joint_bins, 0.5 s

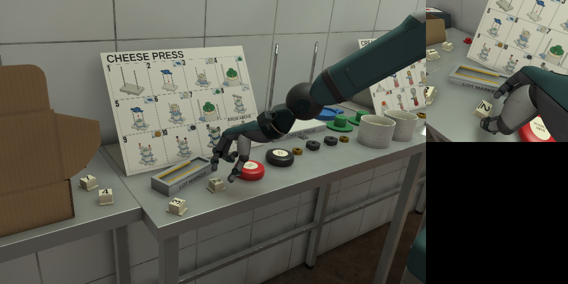R joints 66 7 123 6 39, 301 -469 44, 44 -5 -90, -11 -99 0, 27, tips 15 18 124, 16 75 125, 6 44 74. Torso joints 458. Base. Camera 831 17 430, -65 -64 -40, -72 69 5

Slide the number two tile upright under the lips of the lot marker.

128 127 134 117 144 66 128 130 128 128 126 128 128 128 128 128 128 128 128
